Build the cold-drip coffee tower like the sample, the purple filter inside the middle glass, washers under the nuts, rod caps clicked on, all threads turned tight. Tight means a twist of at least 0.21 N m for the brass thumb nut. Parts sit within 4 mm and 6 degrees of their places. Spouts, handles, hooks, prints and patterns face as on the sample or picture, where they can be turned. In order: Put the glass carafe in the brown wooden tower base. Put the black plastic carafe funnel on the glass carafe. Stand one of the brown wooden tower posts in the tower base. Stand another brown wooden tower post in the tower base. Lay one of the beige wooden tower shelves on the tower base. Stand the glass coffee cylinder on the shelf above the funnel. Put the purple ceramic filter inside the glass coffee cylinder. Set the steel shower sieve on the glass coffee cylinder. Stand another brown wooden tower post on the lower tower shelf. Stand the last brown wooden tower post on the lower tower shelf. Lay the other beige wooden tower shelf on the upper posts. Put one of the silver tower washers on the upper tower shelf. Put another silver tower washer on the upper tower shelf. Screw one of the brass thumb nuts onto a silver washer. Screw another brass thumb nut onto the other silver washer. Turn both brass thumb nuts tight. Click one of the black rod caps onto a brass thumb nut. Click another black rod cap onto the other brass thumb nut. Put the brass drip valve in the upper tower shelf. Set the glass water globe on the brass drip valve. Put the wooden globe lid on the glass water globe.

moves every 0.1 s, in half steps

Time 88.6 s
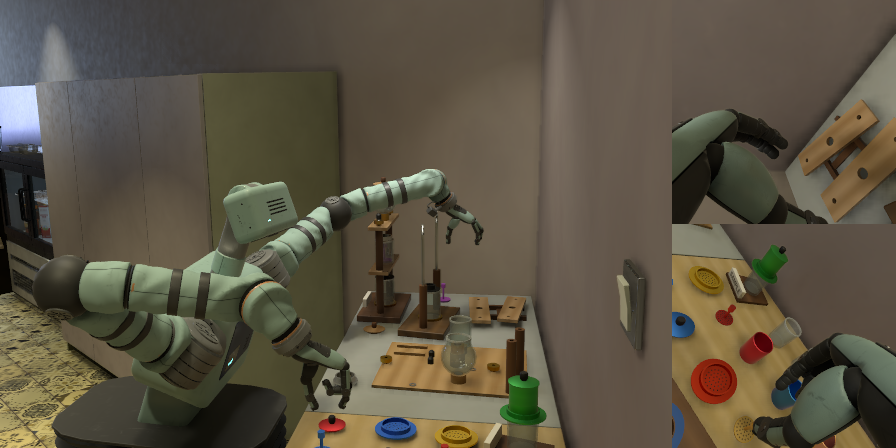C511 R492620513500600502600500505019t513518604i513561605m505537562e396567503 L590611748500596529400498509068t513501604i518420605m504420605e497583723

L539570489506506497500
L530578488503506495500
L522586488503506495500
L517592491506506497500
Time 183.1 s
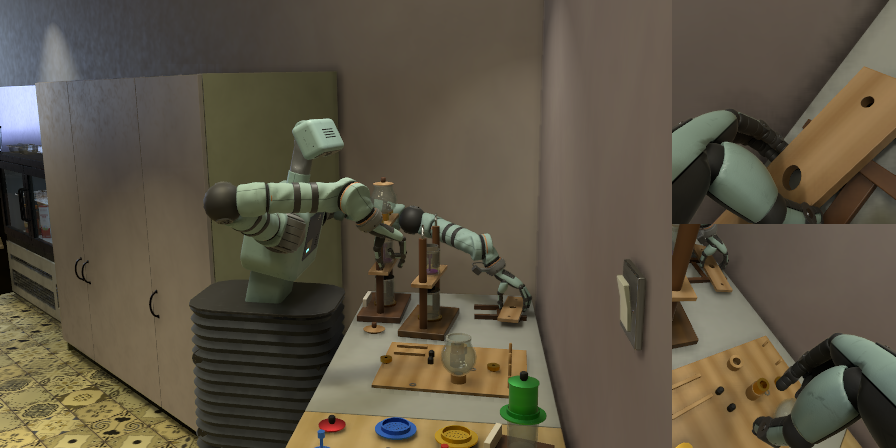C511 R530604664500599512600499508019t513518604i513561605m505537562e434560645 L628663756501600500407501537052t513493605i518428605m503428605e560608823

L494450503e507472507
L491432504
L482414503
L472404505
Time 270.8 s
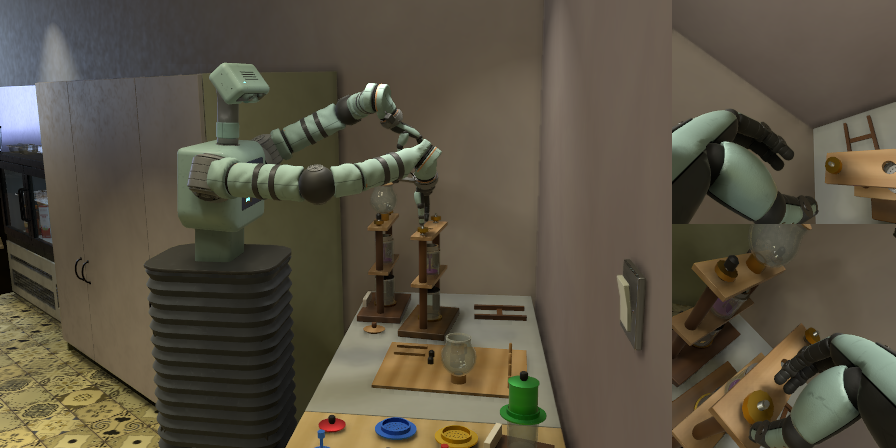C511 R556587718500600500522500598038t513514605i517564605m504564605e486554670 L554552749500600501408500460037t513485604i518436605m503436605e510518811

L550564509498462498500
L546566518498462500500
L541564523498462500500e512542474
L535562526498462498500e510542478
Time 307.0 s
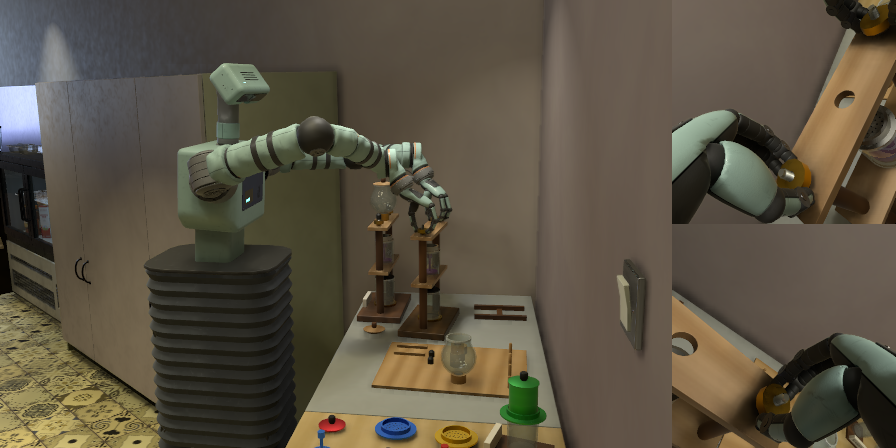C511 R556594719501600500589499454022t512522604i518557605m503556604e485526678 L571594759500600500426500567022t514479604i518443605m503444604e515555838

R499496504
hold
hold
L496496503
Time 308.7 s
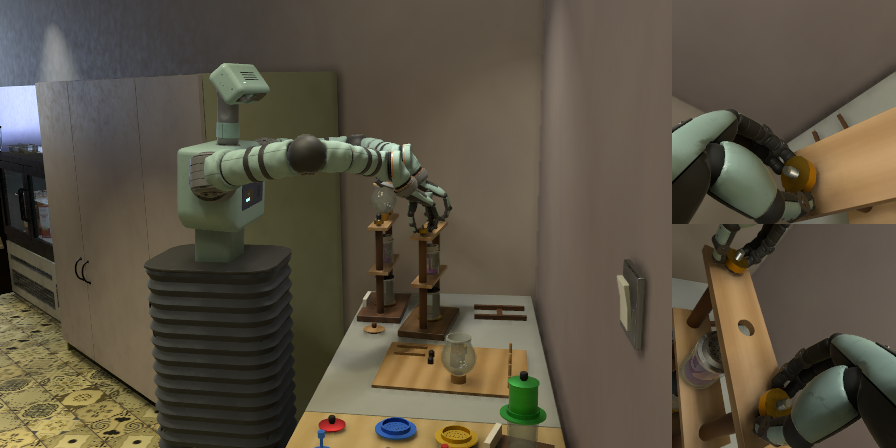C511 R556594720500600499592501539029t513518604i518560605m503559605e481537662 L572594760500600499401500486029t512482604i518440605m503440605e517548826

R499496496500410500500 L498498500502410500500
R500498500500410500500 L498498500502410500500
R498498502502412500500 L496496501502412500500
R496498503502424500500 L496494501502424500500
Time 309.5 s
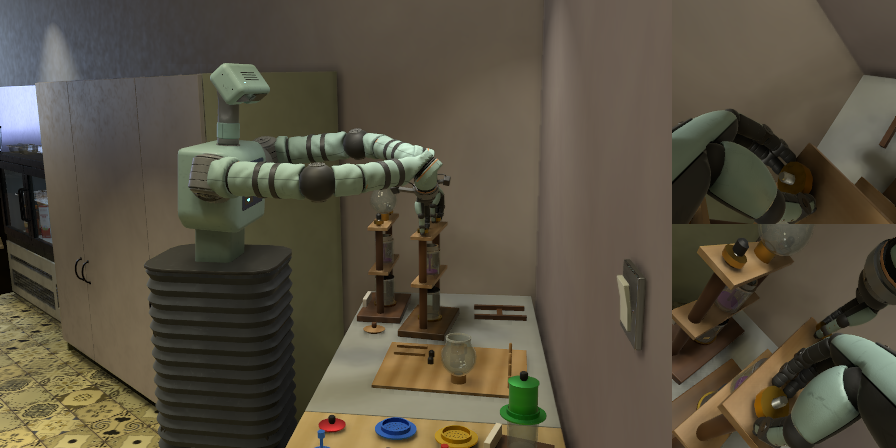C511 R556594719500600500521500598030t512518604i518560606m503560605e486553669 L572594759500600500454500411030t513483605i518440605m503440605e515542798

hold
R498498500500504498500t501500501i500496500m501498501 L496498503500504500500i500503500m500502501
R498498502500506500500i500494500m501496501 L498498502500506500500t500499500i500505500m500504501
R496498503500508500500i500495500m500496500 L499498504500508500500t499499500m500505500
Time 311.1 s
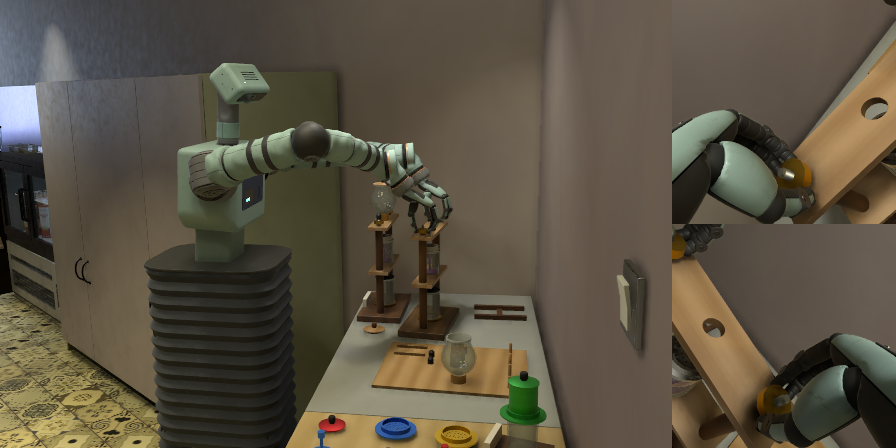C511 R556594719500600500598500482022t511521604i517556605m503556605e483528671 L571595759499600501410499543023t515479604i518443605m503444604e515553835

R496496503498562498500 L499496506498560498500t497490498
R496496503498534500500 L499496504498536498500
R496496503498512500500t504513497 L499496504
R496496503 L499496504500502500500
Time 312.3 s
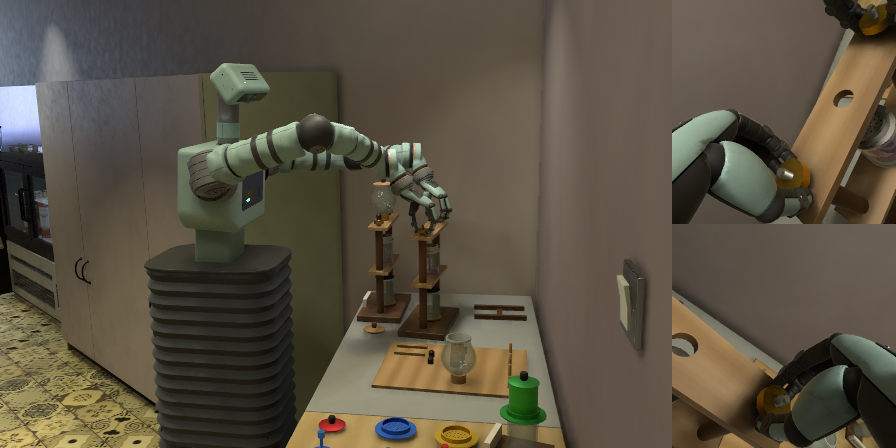C511 R556594719501600499589499454022t512521605i517556605m503556605e485525679 L571595759500600500426500567023t513478604i518443605m503443604e514556838

hold
Rt504512497
R497496505500496502500t502506499i500495499m500498500 L499496504500496500500t499496499i500504499m500502500
R497496505500490502500t500499500i500501500m500501500 L501494506500490500500t501500500i500499500m499500500
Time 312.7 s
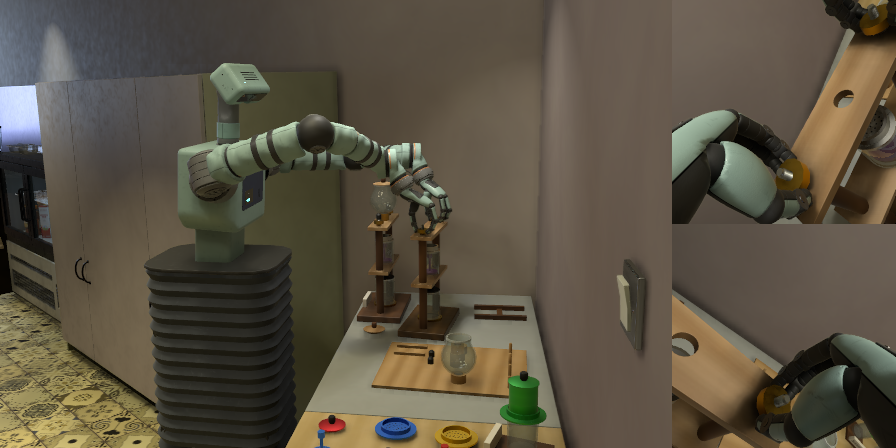C511 R556594719500600499589500455022t512521605i517556606m503556605e485525679 L571595759500600500425500566023t512479604i518443605m504443604e514556838

R496496503500476500500 L501494508500476500500t501501500m499499500
R496496503500458500500t500498500i500501500m500502500 L499496506500458500500t500501500i500498500m500498500
R498496502500440500500t500498500i500501500m500502500 L498498502500440500500t500501500
R498498502500422500500t500497500i500502500m500502500 L498496500502422500500m500499500
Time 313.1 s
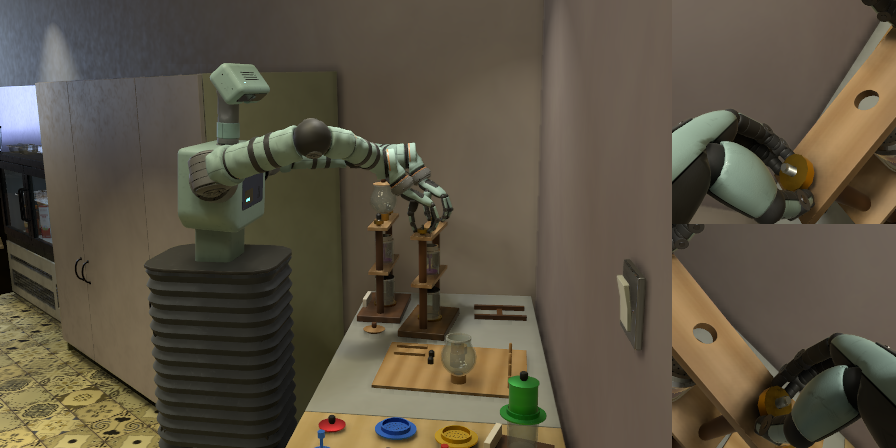C511 R556594720500600499599500484027t512519605i518559606m503559605e483528671 L572595760500600499409500541027t513480604i518440605m503441604e515553836

R496498499502412500500 L496496499502412502500t500502500
R497496496502410500500 L497496496500410500500m500499500
R499496496500410500500t501500500 L498496498502410500500
R498498498500410502500 L498498500502410500500
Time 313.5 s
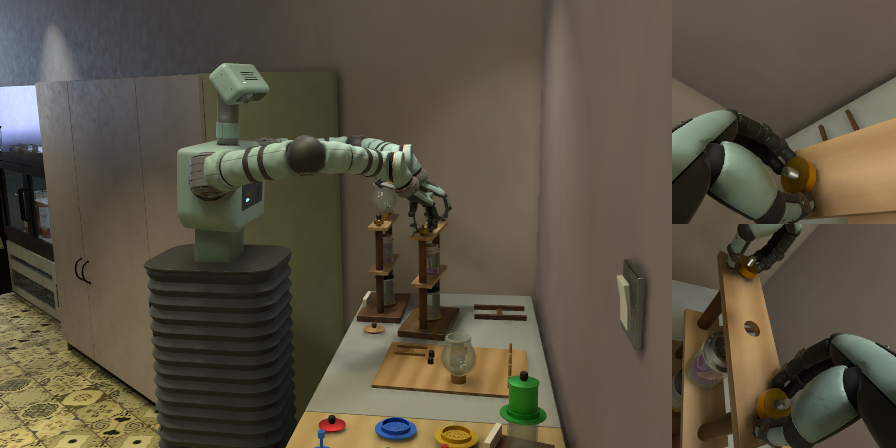C511 R556594719500600499587500548030t512517605i518560606m503560605e480538661 L571594760500600500403500476030t513483604i518440605m503441604e517548823

R498498500502410502500m501501500 L498498500502408500500t500499500
R498498502502410500500 L498496500502408500500
R498498502500418498500 L496496501502420500500
R496498503500434498500t500501500 L496496501500436500500
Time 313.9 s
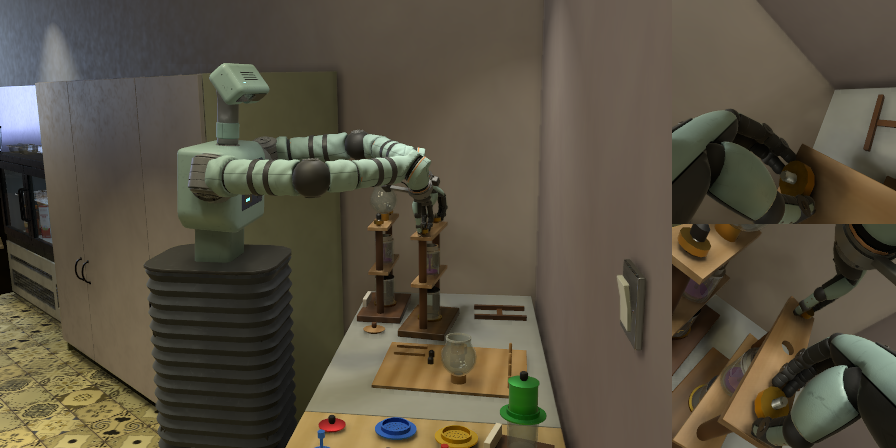C511 R556594719500600500540500592031t513517605i518560606m504561605e484551665 L571594759500600500438500422031t511484604i518440605m503440604e517543805

R496498503500456500500 L498496502500456500500t502497500
L496496503
L494496503500496500500t501497500
hold
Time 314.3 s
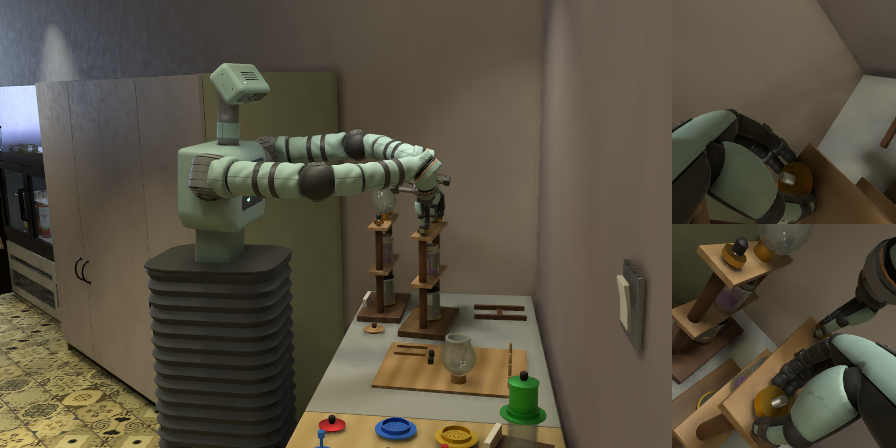C511 R556594719500600500521500598031t513517605i518560606m504561605e486552669 L571594759500600500454500411030t513483605i518440605m503440604e515543798

Rt500501500i500498500 Lm500499501
Rt500506500i500494500m500495500 L498498502500502500500t500499500i500504500m500504501
R498498502500504500500 L496498503500506500500
R496498503500508500500t500501500m500495500 L496498503500508500500i500504500m500505500
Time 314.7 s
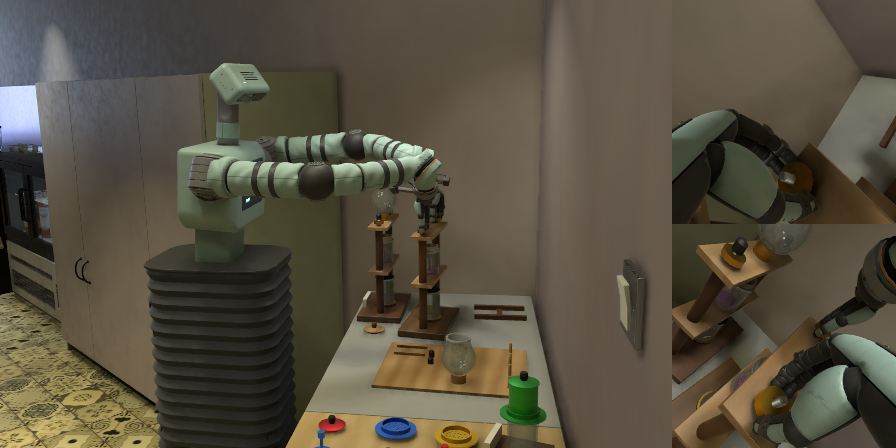C511 R556594719500600500523500597025t513519605i518557606m504557605e486552669 L571594759500600500453500412028t513483605i518443605m503443606e515543799

R496498503500508500500t500505499i500496499m500501500 L497498505500508500500t500496500i499500500m500500499
R498498502500516500500t501511497i500493498m500500499 L497496505500516500500t500491498i499502499m500500499
R498498502500528500500t502516496i500491497m500498499e491486483 L496496503500528500500t500486497i499505498m500501499
R496496503498550498500 L497498505498550500500t500485496i500506498m500502499
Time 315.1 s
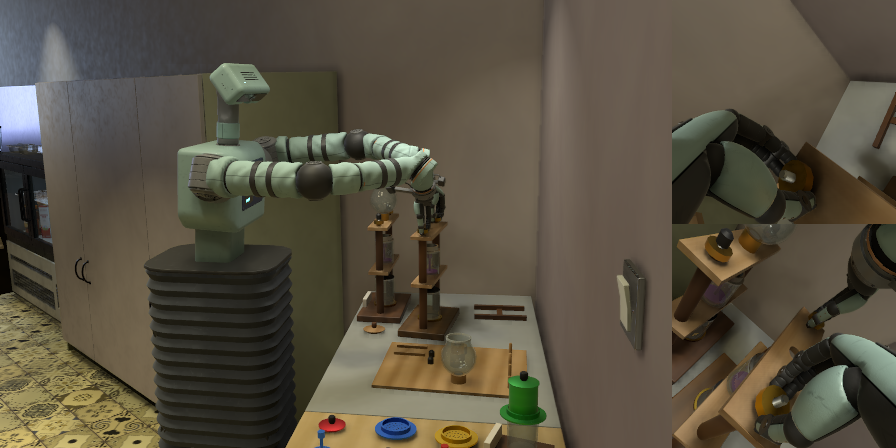C511 R556594719500600500536500593023t512520604i518555606m504556605e484551666 L571594759500600501442501419024t514481604i517444605m503444605e516543803

R499496504498576498500t503515496i499490497m500497499 L499498504498574500500t500486497i500507498m500503499
R499496504500590500500 L499496506498590500500i500508498
R497496505502592500500 L499496506498594500500
R497496505500592500500 L499498504498594500500i500509498
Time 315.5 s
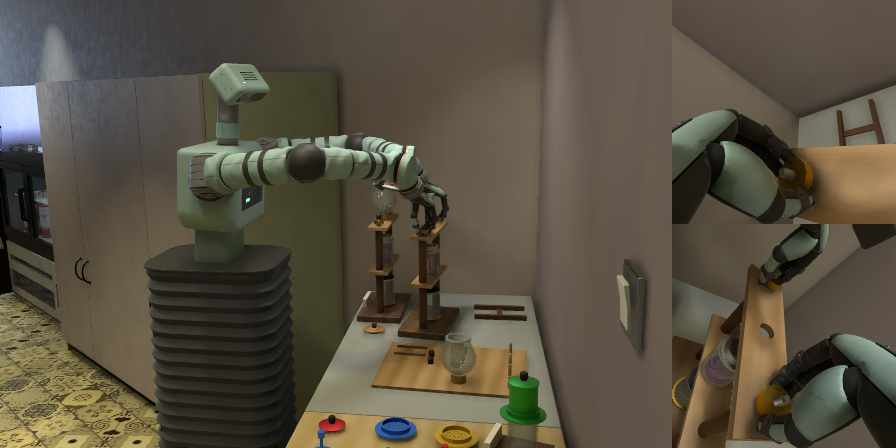C511 R556594719500600499579501562022t511521604i518556606m504556605e480538661 L571594759499600500408500460022t514479604i518443605m503445604e518548821

R497496505500594500500 L499496504498594498500
R499496504500594498500 L497496505498596498500
R499496504500594498500t505514497i499489497 L497496505500596498500
R498496502500586500500 L499496504498586498500
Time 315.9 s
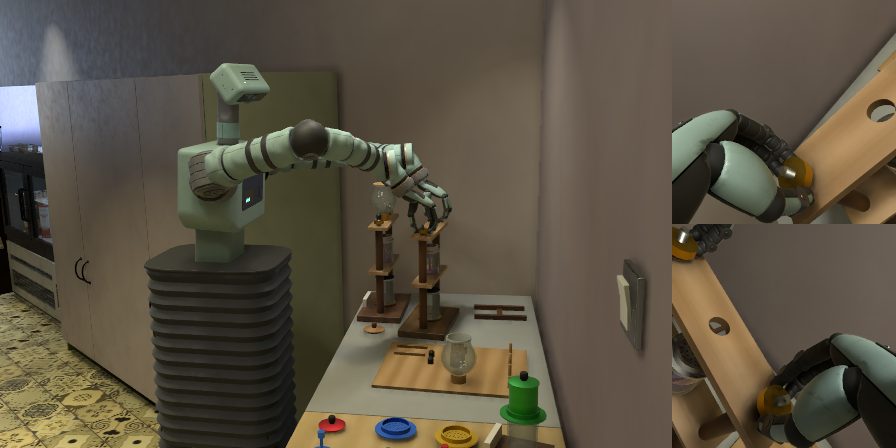C511 R556594719500600500599500488022t510521604i518556606m504556605e483527671 L571595759500600501407500538022t514478604i518442605m503445604e515554835

R496496503498570500500 L499496504498568500500
R496496503498544500500 L498496502498544500500
R496496503498520500500t506514497 L498496502498520500500
hold
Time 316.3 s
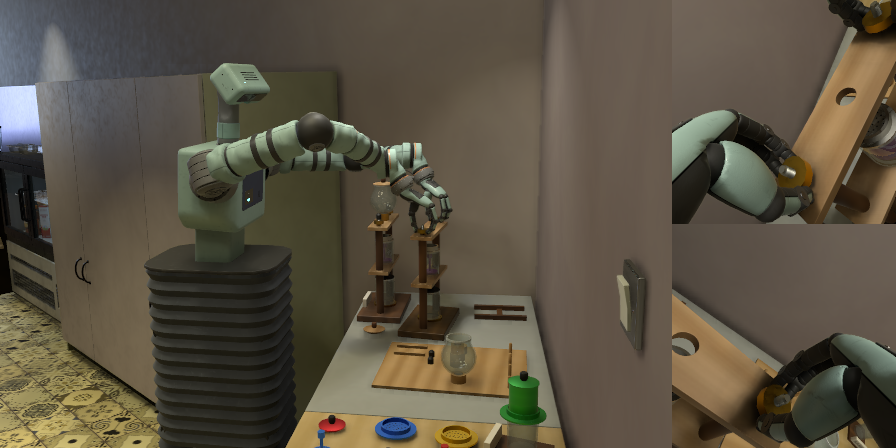C511 R556594719500600500589500454022t511522604i518556606m504556605e485524679 L571595759500600500426500567022t514478604i518442605m503445604e514557838

Lt499490497i499512497
Rt504513497 Li499511497
R498496502500496500500t502506499i500494499m500498500 L496496501500496500500t499495499i500505499m500501500
R498496502500490500500t499500500i500501500m500501500 L496496501500492500500t501500500i500499500m500499500
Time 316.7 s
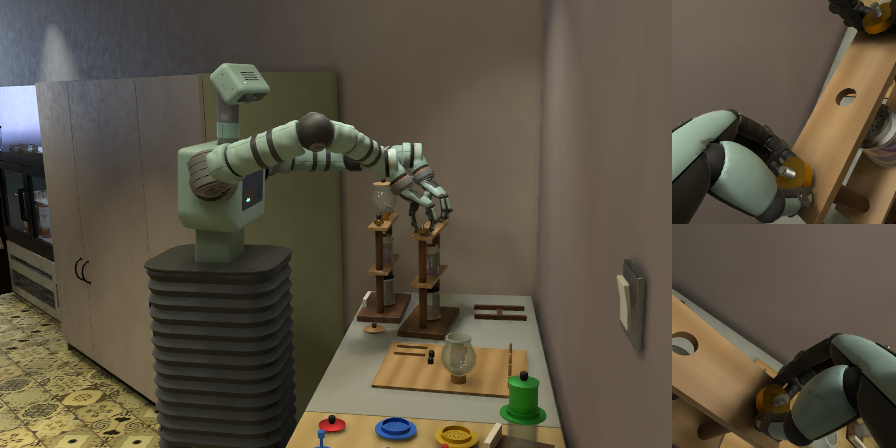C511 R556594719500600500589500455023t513521605i518557606m503556605e485524679 L571595759500600500425500566022t514478604i518442605m503445604e514557838

R496496503500476500500t500499500 L496496501500478500500t501501500
R496496503500458500500t500499500i500502500m500502500e492510469 L496496501502458500500t501501500i500498500m500498500
R498498500500440500500t500498500i500501500m500502500 L496496501502438500500t500502500i500498500m500498500
R498498498500422500500t500497500i500502500m500503500 L496496499500422500500
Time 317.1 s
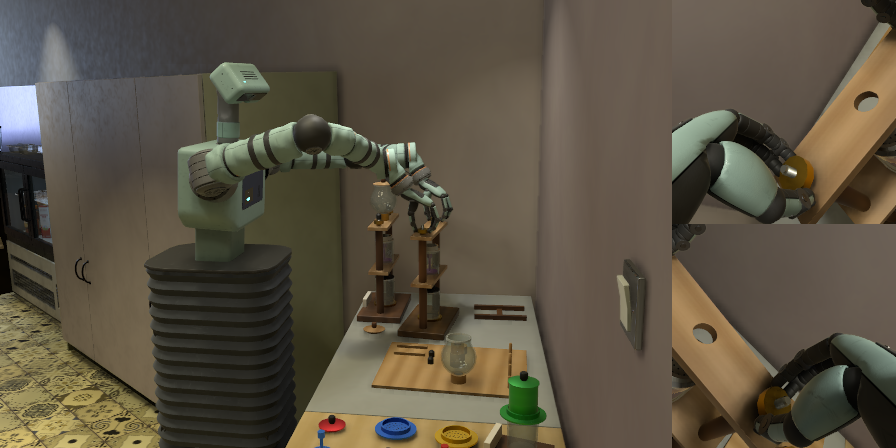C511 R556594720500600499599500484027t512519605i518559606m503559605e483526672 L571594760500600500409500541026t514480604i518439605m503443604e515554836

R495500497500412502500m500502500 L498498498500414500500
R497498496502410500500i500502500 L500496498502410500500
R499496496502410500500 L500496498502408500500i500501500
R500496498500412500500t501500500i500500499 L498496500502410500500
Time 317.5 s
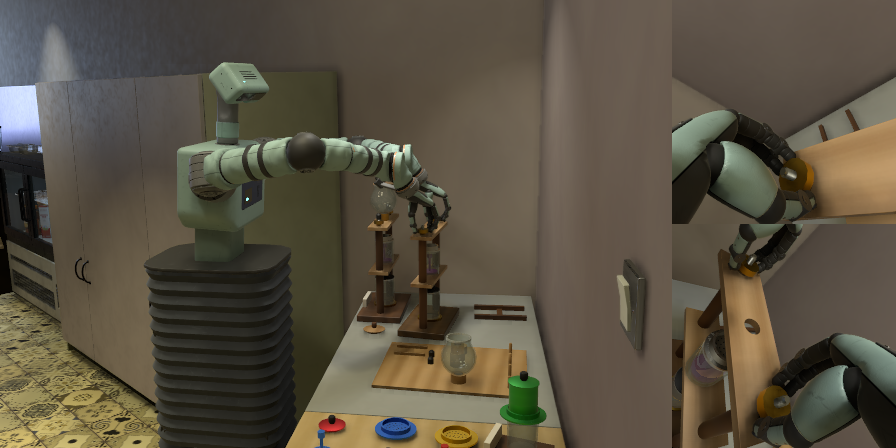C511 R556594719500600499587501549031t512517605i518561606m503561605e480536662 L571595760500600499403500476028t514481604i518439605m503442604e517549823

R498498500500410500500 L496496503502410500500
R496498503500410500500 L496496503502410500500
R496498503502418500500t500501500 L498496500500420500500t501498500
R496498503502432500500 L498496500500434500500
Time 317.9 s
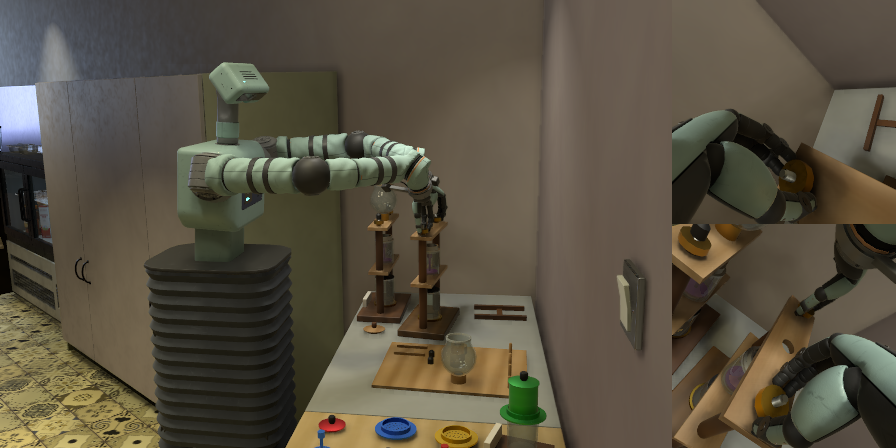C511 R556594719500600500540500592031t513517605i518561605m503561605e484549665 L572594759500600500438500422029t514482605i518440605m503442604e517544805

R496498503500456500500 L496496503500456500500t501498499
hold
Lt502497499
L496496503500500500500
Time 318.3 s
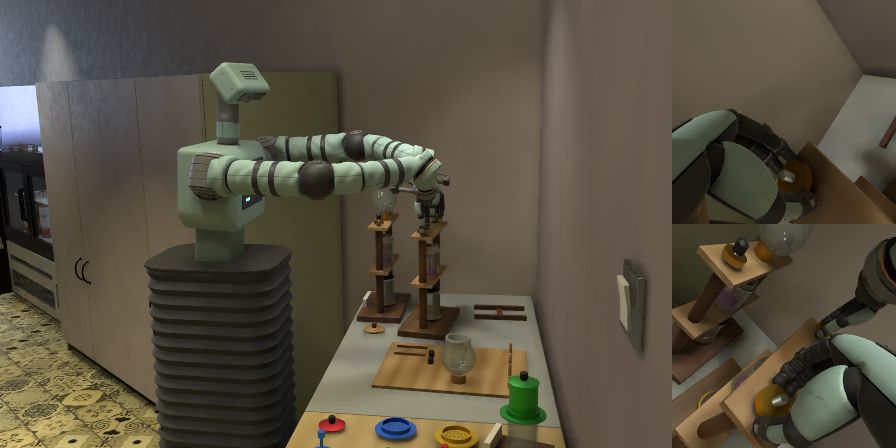C511 R556594719500600500521500598030t513518605i518561605m503561605e486552669 L571594759500600500454500411028t514482604i518440605m503442604e515543799

hold
Rt500502500 Lt499500500i499501500m500499501
R498498502500502500500t500506500i500496500m500495500 L498498502500502500500t498501501i499505500m500503501
R499498504500504500500 L499498504500504500500
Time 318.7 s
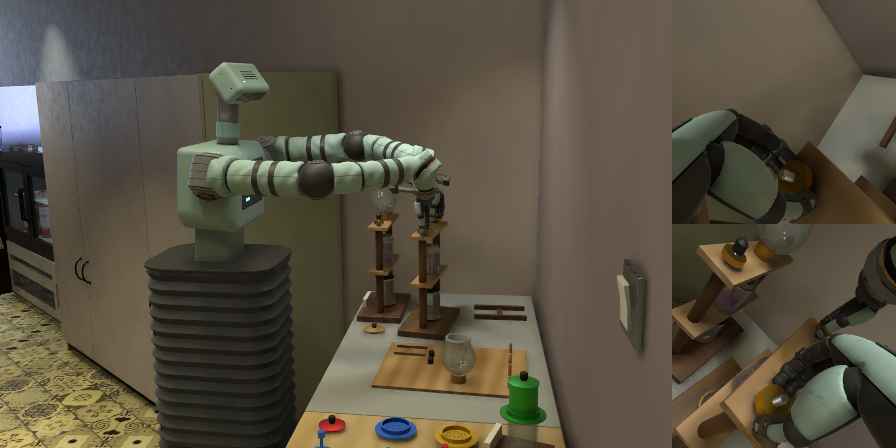C511 R556594719500600500522500598027t513520605i518560605m503560605e486552669 L572594759500600500454500411028t514482604i518441605m503442605e515544799

R497498507500506500500t500501499i500496500m500495500 L499496506500508500500t499499500i500501500m501500500
R497498505500508500500t500504499i500499500m500500499 L497496505500510500500t500491499i500504499m500502499
R496498503500516500500t501511497i500497499m500500499 L496498503500516500500t500486497i500507498m500503499
R496496503500528500500t502516496i500494498m500498499 L496498503500528500500t501484497i500508498m500505499
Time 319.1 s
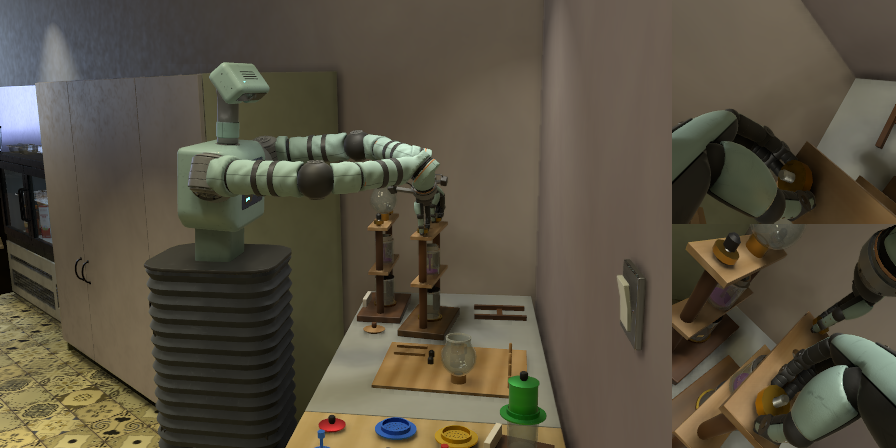C511 R556594720500600500529500596025t512520605i518557605m503557605e485551667 L572594759500600500446500416023t513480605i517444605m503445605e516544801

R498496502500550500500t502516496i500493498m500497499e483472471 L497498505500548500500i500508498
R499496504498576498500t502513497i499494498 L499498504498572500500i500509498e509512574
R499496504498590498500t503511498i499495499 L499498504498588500500
R499496504502592500500t503512498i499494499 L499498504498594500500
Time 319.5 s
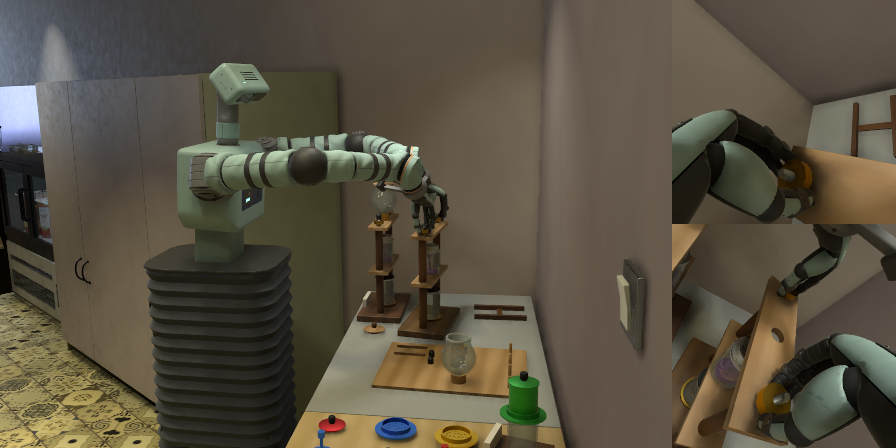C511 R556594719500600498573501568022t511522604i518558605m503556604e481540661 L572594760500600500412500452022t514479605i518444605m503446605e518546816

R499496504502592500500t504513497i499493499 L499498504498592500500t500487496i499510497
R499496504500594500500t504514496i499492498 L498498502498592500500
R499496504500596500500 L498498502498594500500
R498496502500594498500i500492498 L496498503498594500500
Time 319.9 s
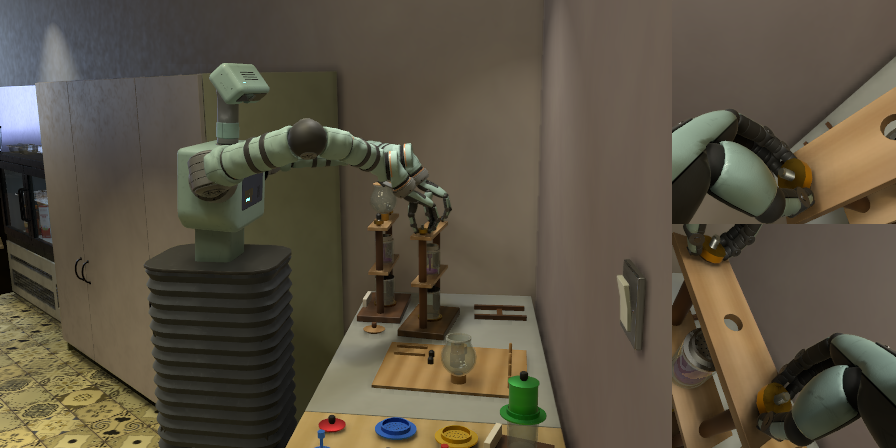C511 R556594720499600500600501505022t511523604i517558605m503556604e482526669 L572595760500600501402499520021t514479604i517444605m503446605e516552832

R498496502498584498500 L496496503498584498500
R500496502498570498500 L498496502498568498500
R498496500498546500500 L498496500498544500500
R498496500500520500500 Lt499488497m500504498
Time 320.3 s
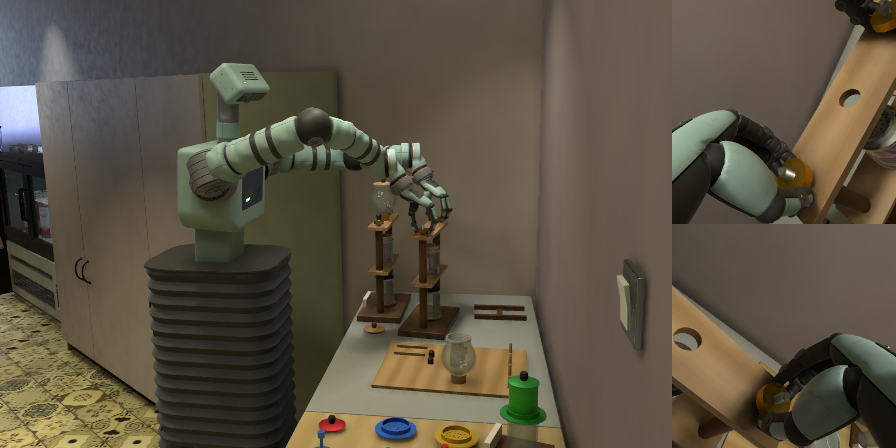C511 R556594720500600500590500456022t512523604i518558605m503556604e485521682 L572595760501600500424500565021t514478604i517443605m503446605e514557838

L498496498500504500500
Rt504509498i499494498m500498500
R498496500
hold
